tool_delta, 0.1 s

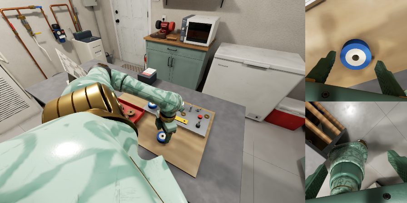R 368 411 -94, 0 100 0, 44 0 -90, 110. L 51 525 335, -8 100 -4, 37 -1 -93, 72. Base. Head 64 42. Camera 575, 0 68 74, 100 0 0

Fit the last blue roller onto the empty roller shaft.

R500500500 L501498515
